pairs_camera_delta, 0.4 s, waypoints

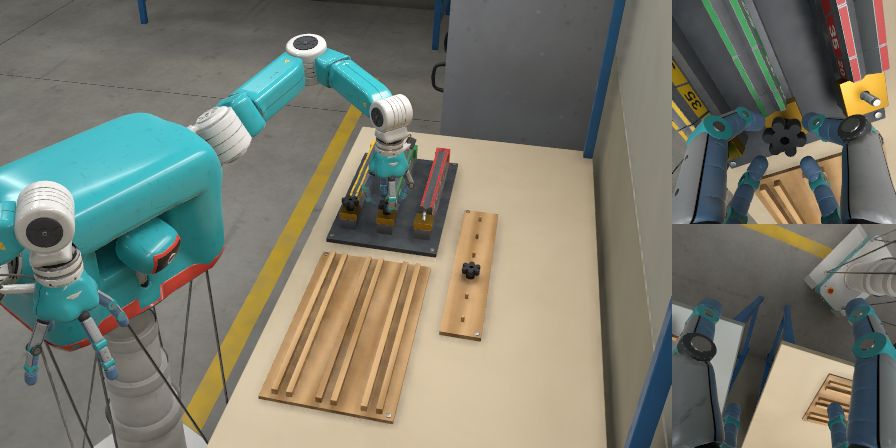R -351 168 1045, 0 83 56, 64 -43 64, 126, tips 0 -73 123, 72 0 123, 0 72 123, -72 0 123. L 114 -54 1710, 0 82 57, 99 -8 12, 47, tips 0 30 123, 31 0 123, 0 -30 123, -31 0 123. Base. Camera 1871, 0 -83 -56

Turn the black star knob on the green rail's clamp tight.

R: position x=+0 y=+0 z=+0 | L: position x=+1 y=-1 z=+0 rotation rx=+0.1 ry=-40.0 rz=-27.8 grip=-1 thumb thumb_x=+0 thumb_y=+0 thumb_z=+0 index index_x=+0 index_y=+0 index_z=-1 middle middle_x=+0 middle_y=+0 middle_z=+0 ring ring_x=+0 ring_y=+0 ring_z=+0 | base forward=+0 left=+0 turn_left=+0.0
